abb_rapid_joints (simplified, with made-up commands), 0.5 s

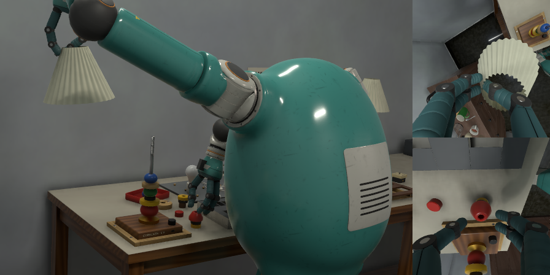R joints 72 41 -79 122 60 -67 -73, 324 9 63, 6 33 -94, -98 18 0, 46, tips 0 -32 145, 12 31 146, -12 31 147. L joints 133 96 -86 97 -74 115 -100, 390 424 502, 13 17 -98, -61 -76 -22, 0, tips 0 9 145, 12 -6 146, -12 -6 146. Torso joints 473. Base. Camera -885 1181 601, 70 -69 -19, -69 -72 7
T_ROB_R: MoveAbsJ [71.6,41.2,-78.5,121.9,59.6,-66.9,-72.5], v10, fine, tool0;
T_ROB_R: g_MoveTo 46.3;
T_ROB_R: Set_thumb [0.0,-32.3,145.1];
T_ROB_R: Set_index [11.5,31.3,146.4];
T_ROB_R: Set_middle [-11.5,30.8,146.6];
T_ROB_L: MoveAbsJ [132.7,95.6,-85.7,96.8,-74.4,114.9,-100.2], v10, fine, tool0;
T_ROB_L: g_MoveTo 0.0;
T_ROB_L: Set_thumb [0.0,8.8,144.9];
T_ROB_L: Set_index [11.5,-5.7,146.4];
T_ROB_L: Set_middle [-11.5,-6.1,146.4];
Set_torso [472.9];
Set_base [0.0,0.0,0.0];

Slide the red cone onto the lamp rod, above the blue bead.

T_ROB_R: MoveAbsJ [69.1,40.1,-80.5,119.0,56.4,-64.6,-73.8], v60, fine, tool0;
T_ROB_R: Set_thumb [0.0,-32.4,145.1];
T_ROB_R: Set_index [11.5,31.4,146.2];
T_ROB_L: Set_thumb [0.0,1.9,141.6];
T_ROB_L: Set_index [11.5,1.0,143.5];
T_ROB_L: Set_middle [-11.5,-1.6,144.3];
Set_base [-0.1,0.0,0.0];
